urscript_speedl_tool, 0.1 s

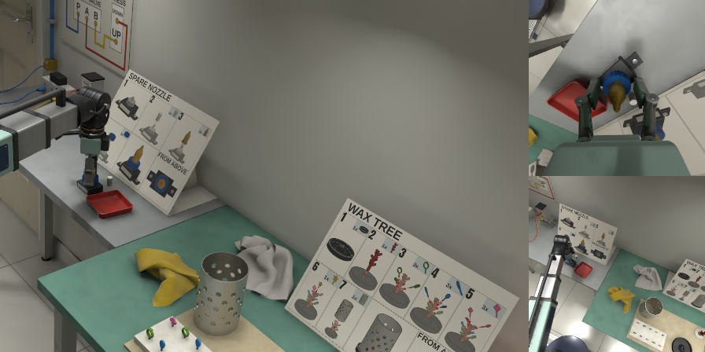R -347 876 1463, 0 100 0, -11 0 99, 55. Camera 922, 8 47 88, 98 -17 0

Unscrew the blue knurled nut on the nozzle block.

speedl(in_tool([0.000, 0.000, 0.000, 0.07, 0.04, 2.25]), a=5)
rq_move(109)
